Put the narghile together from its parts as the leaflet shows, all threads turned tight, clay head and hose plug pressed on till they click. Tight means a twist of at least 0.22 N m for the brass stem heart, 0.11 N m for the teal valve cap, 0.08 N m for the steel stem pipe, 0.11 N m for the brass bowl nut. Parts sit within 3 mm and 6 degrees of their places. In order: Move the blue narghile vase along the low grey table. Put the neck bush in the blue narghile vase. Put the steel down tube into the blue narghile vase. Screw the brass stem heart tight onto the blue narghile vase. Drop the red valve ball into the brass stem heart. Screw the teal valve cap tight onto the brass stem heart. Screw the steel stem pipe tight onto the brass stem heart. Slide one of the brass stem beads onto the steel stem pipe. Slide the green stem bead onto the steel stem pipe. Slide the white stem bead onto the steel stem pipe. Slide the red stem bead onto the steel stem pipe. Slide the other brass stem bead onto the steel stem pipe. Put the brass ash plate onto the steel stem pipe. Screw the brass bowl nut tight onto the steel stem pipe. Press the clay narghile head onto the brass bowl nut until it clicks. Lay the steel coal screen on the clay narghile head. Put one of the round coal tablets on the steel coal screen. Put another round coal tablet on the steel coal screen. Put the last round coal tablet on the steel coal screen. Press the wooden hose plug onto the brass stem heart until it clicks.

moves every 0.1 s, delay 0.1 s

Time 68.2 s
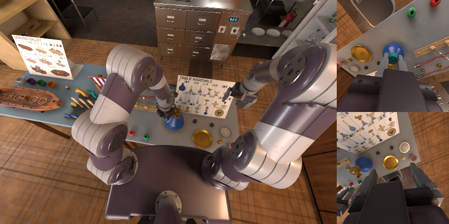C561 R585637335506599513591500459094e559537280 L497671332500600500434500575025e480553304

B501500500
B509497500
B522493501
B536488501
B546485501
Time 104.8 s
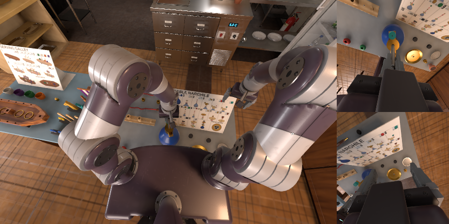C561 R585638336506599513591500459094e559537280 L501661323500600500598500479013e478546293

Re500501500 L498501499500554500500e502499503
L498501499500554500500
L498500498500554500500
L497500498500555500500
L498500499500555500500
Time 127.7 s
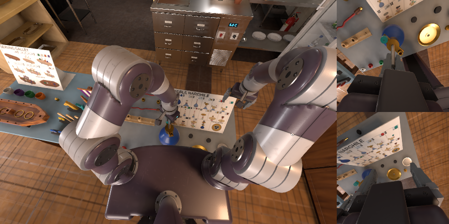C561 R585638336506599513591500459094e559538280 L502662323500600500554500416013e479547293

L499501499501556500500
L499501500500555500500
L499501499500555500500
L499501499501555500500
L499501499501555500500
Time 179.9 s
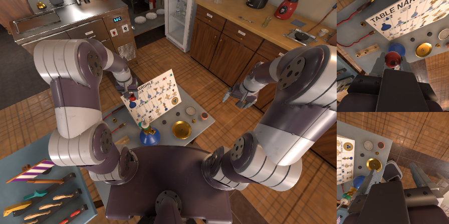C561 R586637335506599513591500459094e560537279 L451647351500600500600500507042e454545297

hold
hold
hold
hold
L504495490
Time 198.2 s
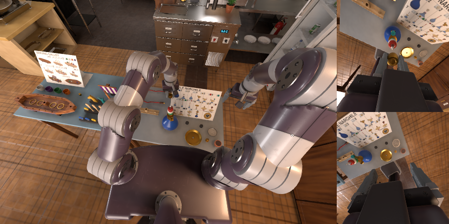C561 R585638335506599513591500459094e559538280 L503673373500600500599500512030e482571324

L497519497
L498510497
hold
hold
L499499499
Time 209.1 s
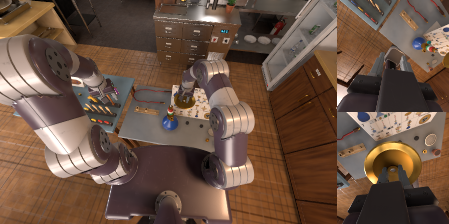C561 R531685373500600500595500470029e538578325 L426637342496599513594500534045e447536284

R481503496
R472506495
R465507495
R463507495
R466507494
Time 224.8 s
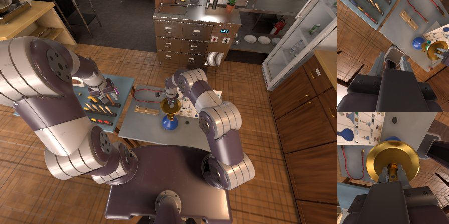C561 R507695370500600500522500402027e524588325 L426637342496599513594500534045e448536283

R501501497500555500500
R501501498500555500500
R501501498500555500500
R501501498500552500500
R501501498500533500500
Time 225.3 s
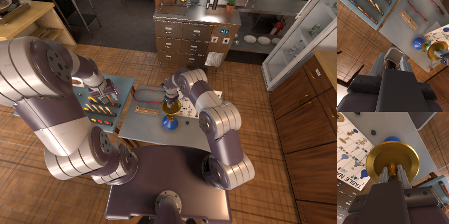C561 R507695370500600500428500431027e524588325 L426637342496599513594500534045e448536284

R501501498500512500500
hold
hold
R501501498500500500517
hold
hold
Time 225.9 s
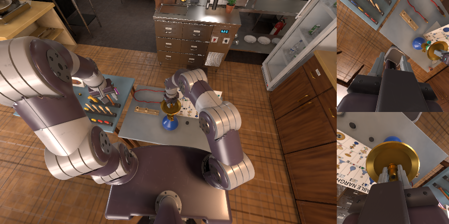C561 R507695370500600500416500446032e524588325 L426637342496599513594500534045e448536284

hold
R501498499500488500500
R501497499500466500500
R501497499500450500500
R501498499500446500500
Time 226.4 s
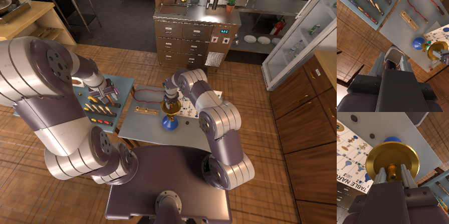C561 R507695370500600500439500421044e523588325 L426637342496599513594500534045e448536283

R501499499500446500500
R501499499500445500500
R501499499500445500500
R501499499500445500500
R501500499500446500500
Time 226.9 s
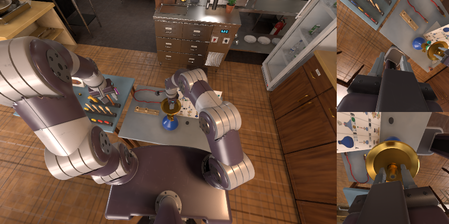C561 R507695370500600500528500404044e523588325 L426637342496599513594500534045e448536283

R501500499499445500500
R501499499499446500500
R501499499500445500500
R501499498500445500500
R501499498500445500500
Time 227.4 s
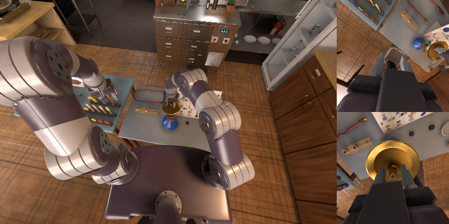C561 R507695370500600500597500475044e523588325 L426637342496599513594500534045e448536283

R501499499500445500500e501504498 Le499500501
R501499499500445500500
R501499499500445500500
R501499499500446500500
R501499499500446500500
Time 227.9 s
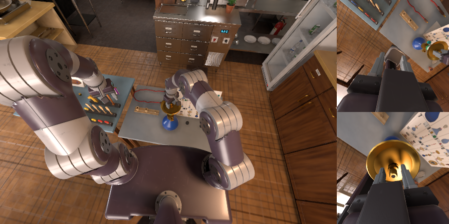C561 R507695370500600500570500572044e524588324 L426637342496599513594500534045e448536284

R501499499500445500500
R501499499500445500500
R500499499500445500500
R500499499500445500500
R501499499500444500500
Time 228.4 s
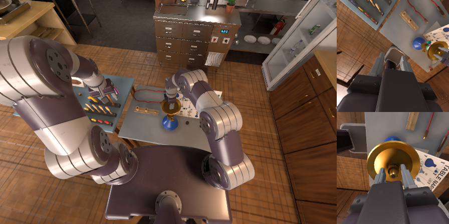C561 R507695370500600500474500597044e524588324 L426637342496599513594500534045e448536284

R501499499500446500500
R501500499500446500500
R501500499500445500500
R501499499500444500500
R501498499500458501500
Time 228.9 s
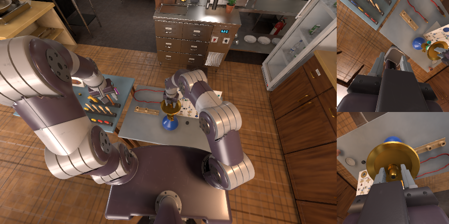C561 R507695370501600500403501525044e524589324 L426637342496599513594500534045e448536284

R501499499501480501500
R501499499501495500500
R501499498
hold
R501500499500501500460
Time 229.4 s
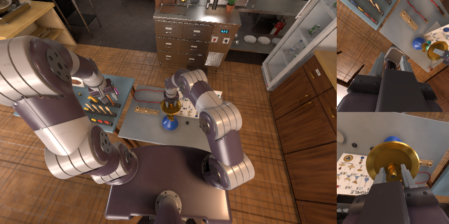C561 R507695370500600500401500486044e524588324 L426637342496599513594500534045e448536284

R501499499500500500460
R501499499500500500470
hold
R501499499500513500500
R501500499500535500500
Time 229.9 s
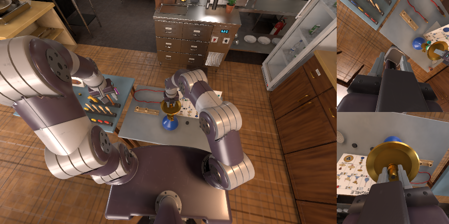C561 R507695370500600500401501487029e524588324 L426637342496599513594500534045e448536284

R501500499500549500500
R501501499500554500500
R502501499500555500500
R502501499500555500500
R502501498500555500500
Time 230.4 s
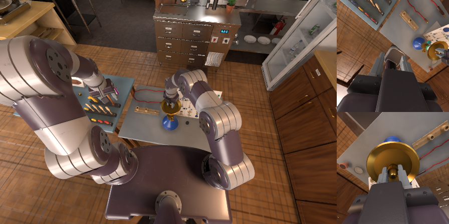C561 R507695370500600500425500567029e524589325 L426637342496599513594500534045e448536284

R502501498500554500500
R502501498500555500500
R502501498500555500500
R502501498500554500500
R502501498500554500500
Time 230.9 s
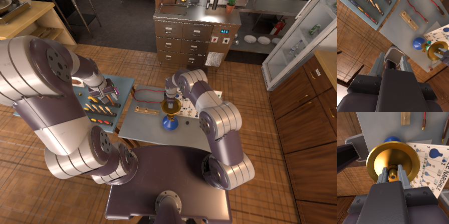C561 R507695370500600500520500598029e524588325 L427637342496599513594500534045e448536284

R502501498500554500500
R502501498500555499500
R502501498500555499500
R502501498500554500500
R502501497500554500500
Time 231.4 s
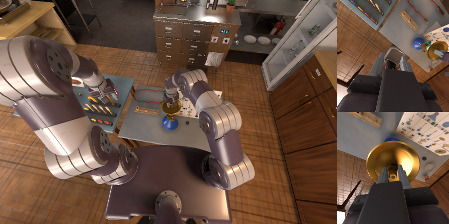C561 R507695370500600500598500522029e524589325 L426637342496599513594500534045e448536284

R501501497500554500500
R501501497500554500500
R501501497500555500500
R501501498500556500500
R501501498500555500500
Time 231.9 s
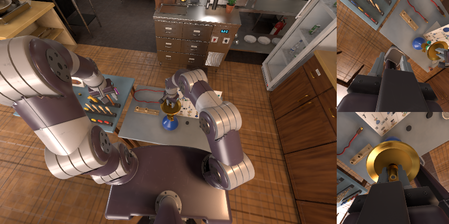C561 R507695370500600500568500427029e524588325 L426637342496599513594500534045e447536283

R501501498500554500500
R501501498500555500500
R501501498500555500500
R501501498500555500500
R501501498500555500500
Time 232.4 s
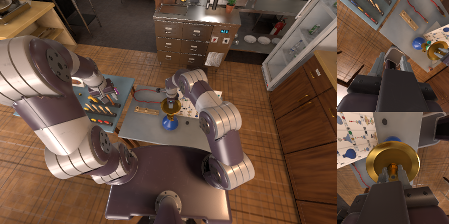C561 R507695370500600500472500404029e524588325 L426637342496599513594500534045e448536284

R501501498500555500500
R501501498500542500500
R501501499500520500500
hold
hold
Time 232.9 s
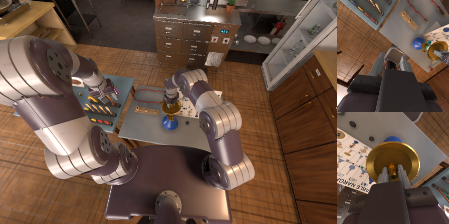C561 R508695370500600500417500445029e524588325 L426637342496599513594500534045e448536284

R501501499500499500515
hold
R501500499
hold
R500498498500496500500
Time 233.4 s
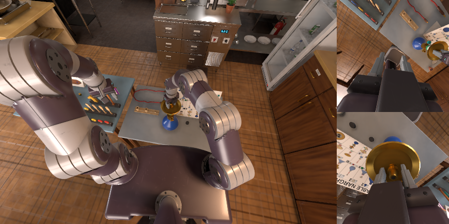C561 R508696370500600500416500445044e524589325 L426637342496599513594500534045e448536283

R500498498500477500500
R501498499500456500500
R501498499500447500500
R501499499500445500500
R501499499500445500500
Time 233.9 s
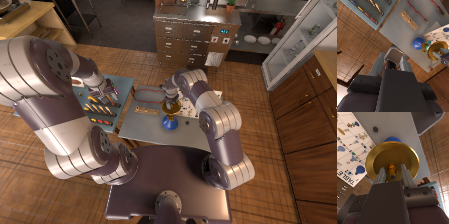C561 R507695370500600500457500410044e524588325 L426637342496599513594500534045e448536284

R501499499500445500500
R501499499500445500500
R501499499500445500500
R501499499500445500500
R501499499499446500500
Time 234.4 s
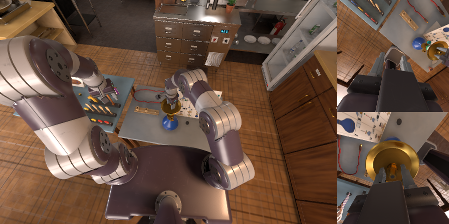C561 R507695370501600500557500418044e523588325 L426637342496599513594500534045e448536284

R501499499499445500500
R501499499500444500500
R501499498500445500500
R501499498500446500500
R501500499500446500500
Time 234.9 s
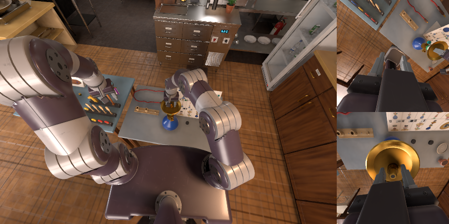C561 R507695370500600500600500508044e524588325 L426637342496599513594500534045e448536283

R501500499500445500500
R501499499500445500500
R501499499500445500500
R501499499500445500500
R501499499500445500500
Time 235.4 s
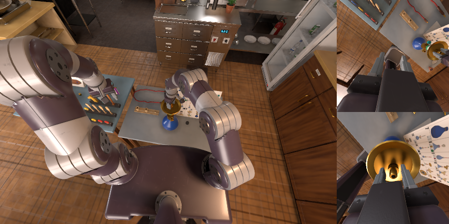C561 R507695370500600500544500590044e524588325 L426637342496599513594500534045e448536284

R501499499500445500500
R501499499500445500500
R501499498500445500500
R501499498500445500500
R501499499500446500500
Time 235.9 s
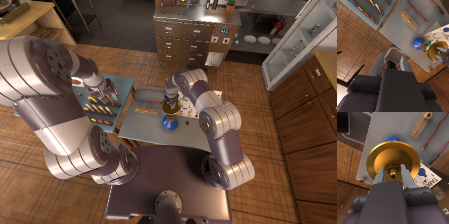C561 R507695370500600500444500583044e524588325 L426637342496599513594500534045e448536283

R501499499500445500500
R501499499500445500500
R501499499500449500500
R501500499500468500500
hold
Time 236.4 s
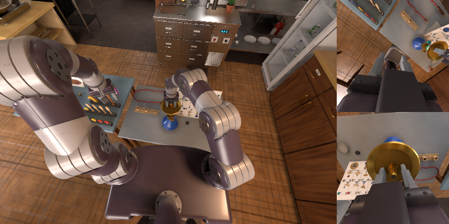C561 R507695370501600500400501490044e523588325 L426637342496599513594500534045e448536284

R501499499501498501500
hold
hold
hold
R501499500500501500460
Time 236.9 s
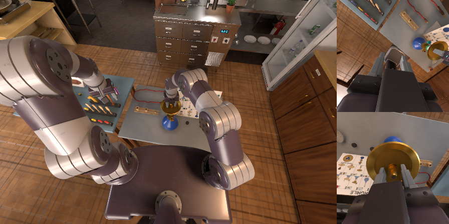C561 R508695370500600500401500486044e524588325 L426637342496599513594500534045e448536284

R501499500500501500460
R501499499500500500464
hold
R501499498500504500500
R501500498500523500500
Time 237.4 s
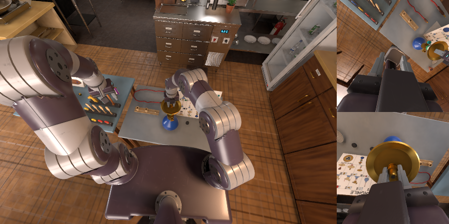C561 R507695370500600500401500489027e524588325 L426637342496599513594500534045e448536283

R501500499500544500500
R501500499500553500500
R501501498500555500500
R502501499500554500500
R502501499500554500500
